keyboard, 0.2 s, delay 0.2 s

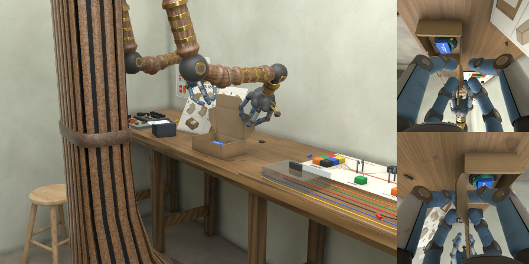R 233 423 1998, -35 81 47, -91 -41 4, 35, tips 0 -27 179, 27 0 179, 0 27 179, -27 0 179. L 42 370 2251, 37 81 -47, 20 42 88, 34, tips 0 27 179, 27 0 179, 0 -26 179, -27 0 179. Base. Camera 594, 0 23 97, 100 1 0

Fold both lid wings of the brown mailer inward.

L> d8 f19 s12
